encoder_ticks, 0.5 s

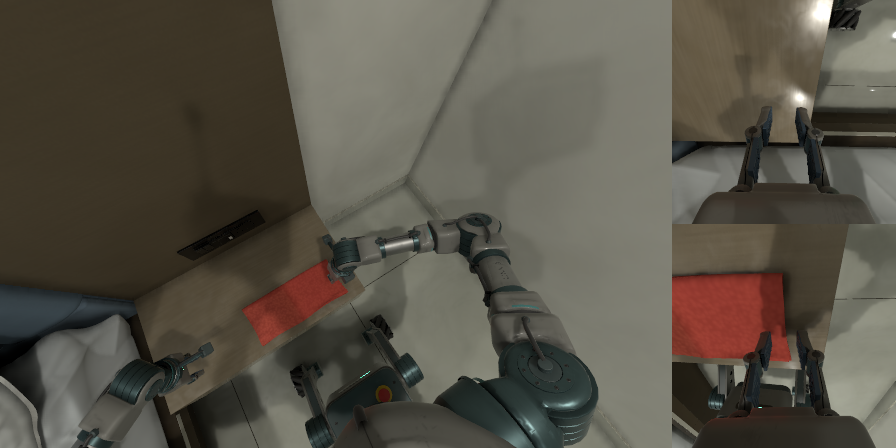R joints 77 39 -82 110 57 -77 69, 462 -112 410, -1 12 -99, 1 -99 -12, 33. L joints 101 75 -102 121 70 -69 -39, 436 351 480, -1 0 -100, -100 0 0, 30. Torso joints 48. Base. Camera 335 -27 1284, 31 -18 -93, -51 -86 0
2918,2492,1120,3299,2691,1169,2837,33,3193,2904,892,3430,2848,1266,1602,30,48,0,0,2048

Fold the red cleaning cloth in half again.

2913,2483,1117,3287,2683,1175,2835,33,3193,2903,892,3430,2847,1265,1603,30,48,0,0,2048
